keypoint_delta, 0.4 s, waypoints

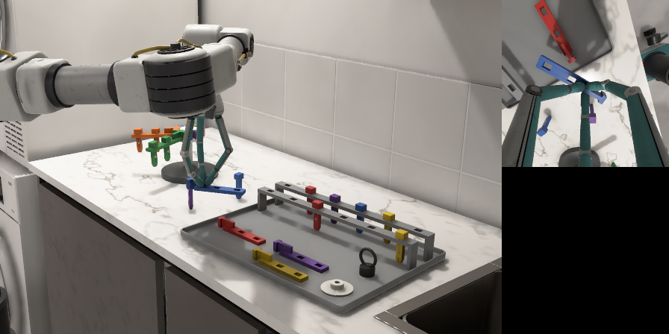R -97 489 1406, 0 100 -1, -96 0 28, 4, tips 0 -7 199, 7 4 199, -9 5 199. Base. Camera 588, 0 31 95, 100 0 0

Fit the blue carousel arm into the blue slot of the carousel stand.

R479462600494500516504500489t500506498i490494495m509495496 B500500500
